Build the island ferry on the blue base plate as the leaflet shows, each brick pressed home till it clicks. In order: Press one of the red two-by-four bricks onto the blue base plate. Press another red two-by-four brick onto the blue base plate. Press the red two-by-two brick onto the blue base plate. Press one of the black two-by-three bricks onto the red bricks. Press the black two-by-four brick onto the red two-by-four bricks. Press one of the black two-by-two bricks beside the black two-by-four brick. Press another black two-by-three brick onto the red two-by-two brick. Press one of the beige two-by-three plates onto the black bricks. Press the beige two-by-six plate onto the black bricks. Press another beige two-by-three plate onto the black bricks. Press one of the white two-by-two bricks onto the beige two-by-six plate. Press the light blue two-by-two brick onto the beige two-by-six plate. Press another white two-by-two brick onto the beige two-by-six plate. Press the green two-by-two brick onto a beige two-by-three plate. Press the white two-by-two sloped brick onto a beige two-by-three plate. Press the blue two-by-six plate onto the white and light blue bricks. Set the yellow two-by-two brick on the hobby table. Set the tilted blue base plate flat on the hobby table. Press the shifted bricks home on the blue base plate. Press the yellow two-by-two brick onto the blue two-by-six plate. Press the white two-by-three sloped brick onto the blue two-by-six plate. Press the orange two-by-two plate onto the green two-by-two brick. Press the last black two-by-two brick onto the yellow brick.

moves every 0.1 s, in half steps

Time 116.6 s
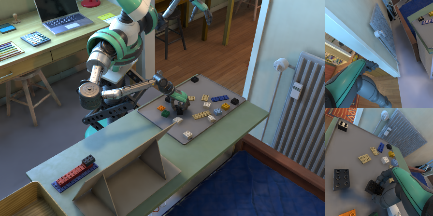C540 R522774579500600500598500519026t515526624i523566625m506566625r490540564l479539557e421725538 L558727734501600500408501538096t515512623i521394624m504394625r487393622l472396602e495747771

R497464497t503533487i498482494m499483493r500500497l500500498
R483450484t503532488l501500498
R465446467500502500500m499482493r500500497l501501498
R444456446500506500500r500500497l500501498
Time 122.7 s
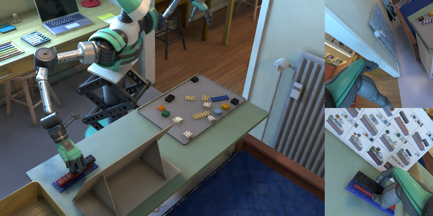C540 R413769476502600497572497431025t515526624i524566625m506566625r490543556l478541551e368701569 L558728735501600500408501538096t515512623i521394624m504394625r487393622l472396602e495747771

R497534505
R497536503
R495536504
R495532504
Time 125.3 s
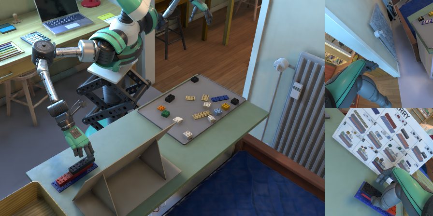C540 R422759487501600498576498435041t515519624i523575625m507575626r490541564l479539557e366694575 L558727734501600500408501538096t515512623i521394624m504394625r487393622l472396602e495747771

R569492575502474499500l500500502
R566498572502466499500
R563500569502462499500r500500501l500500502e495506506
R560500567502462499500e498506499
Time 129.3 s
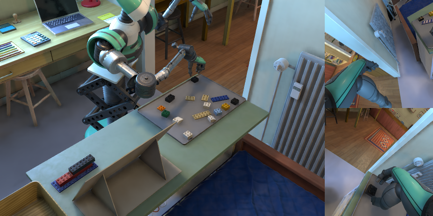C540 R547764647500600500574500568041t515519624i523575625m507575626r490540566l479539559e481726561 L558728734501600500408501538096t515512623i521394624m504394625r487393622l472396602e495747771

R507500510
Re502492501
hold
R499500498
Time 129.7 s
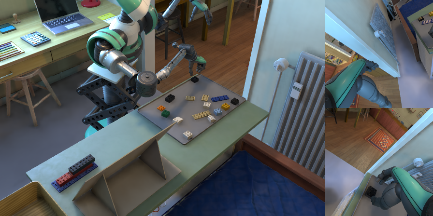C540 R547764648500600500574500568041t515519624i523575625m507575626r490540566l479539559e482725562 L558727734501600500408501538096t515512623i521394624m504394625r487393622l472396602e495747771

R499502498
R501514498
R502526499500502500500
R500534500
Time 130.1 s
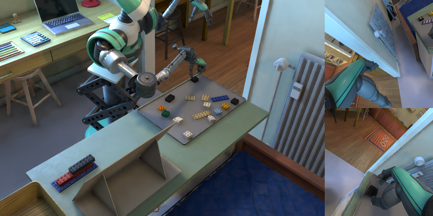C540 R548768648500600500574500567041t515519624i523575625m507575626r490540566l479539559e481726562 L558728734501600500408501538096t515512623i521394624m504394625r487393622l472396602e495747771

R500536500
R499530498
R500518500t500503500i500497500m500497500
R500510500t500505500i500495500m500495500
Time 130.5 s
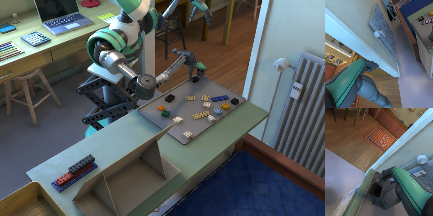C540 R548773648500600500574500567038t515520624i523573625m507574626r490540566l479539559e481729562 L558727734501600500408501538096t515512623i521394624m504394625r487393622l472396602e495747771

Rt500505500m500494500
Rt500505500i500495500m500494500
Rt500504500i500495500m500494500
Rt500501500i500495500m500497500
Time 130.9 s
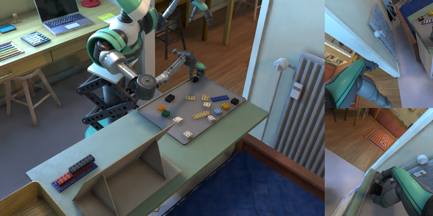C540 R548774648500600500574500567029t515524625i524568626m507568626r490540566l479539559e481730562 L558727734501600500408501538096t515512623i521394624m504394625r487393622l472396602e495747771

Rt500506499i500498500m500497499
Rt501519495i499493498m499492497r500500498l500500498
Rt503531489i498487496m499486494r500500497
R500498500t504534487i498484495m499484493l501500497
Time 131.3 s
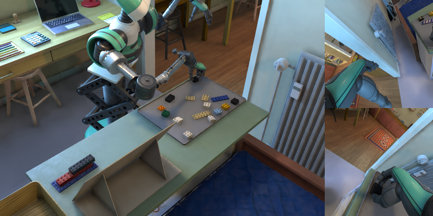C540 R548774648500600500574500567026t515526624i523567625m506567626r490540564l478539558e481730562 L558727734501600500408501538096t515512623i521394624m504394625r487393622l472396602e495747771

R500482500t504534487i498483494m499482492r500500497
R497464497t503533487r500500497l501501498
R486450481l501500498
R473446460r500500497l500500498
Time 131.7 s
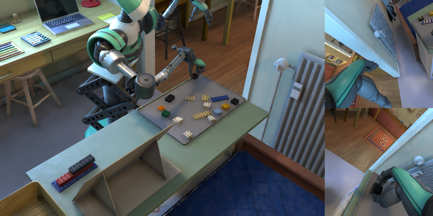C540 R546766645500600500574500567025t515526624i523567625m506567625r490540561l479540555e480727560 L558728734501600500408501538096t515512623i521394624m504394625r487393622l472396602e495747771

R457456436e450474446
R444472419r500500497l500500498
R437486410
R436492409r500501498l500501498
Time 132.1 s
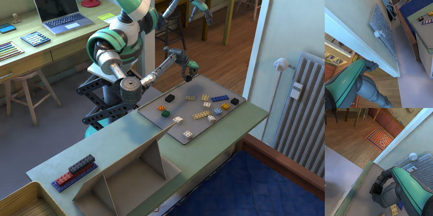C540 R534760628501600500574499567025t515526624i523567625m506567625r491540558l479540553e465723548 L558727734501600500408501538096t515512623i521394624m504394625r487393622l472396602e495747771

R437496410
R437498410
R438498408r499501499l500501499
R438498408
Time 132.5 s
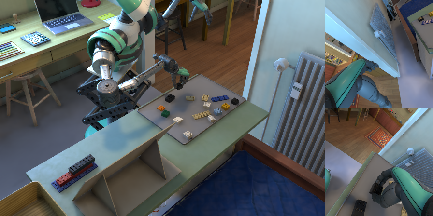C540 R520759608501600500574499567025t515526624i523567625m506567625r490542557l478541552e442721538 L558727734501600500408501538096t515512623i521394624m504394625r487393622l472396602e495747771

R437498410
R437498410m500483493r500501499
R438498408
R438498408
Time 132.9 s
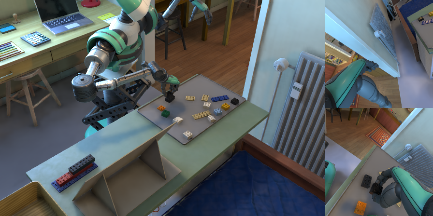C540 R507759589501600500574499567025t515526624i523567625m507567625r490542556l478541551e416714538 L558727734501600500408501538096t515512623i521394624m504394625r487393622l472396602e495747771

R438498408
R438498408
R436498409499506502500e417472536
R435498411499512502500
